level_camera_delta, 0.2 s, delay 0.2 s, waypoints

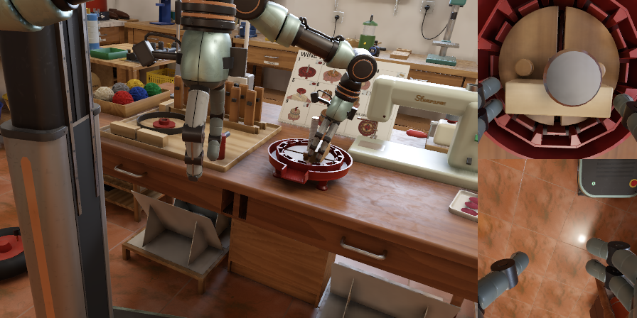R -33 191 429, -1 100 -9, 8 9 99, 54, tips 0 -36 145, 12 35 146, -12 35 146. L 257 374 971, -22 97 12, 44 -1 90, 108, tips 0 63 146, 12 -62 147, -12 -62 147. Base. Camera 470, 3 41 91, 100 -8 0

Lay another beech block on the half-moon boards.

R499500501501501500501t500500500i500500500m500500500 L477467516499500500499t500500500i500500500m500500500 B500500500
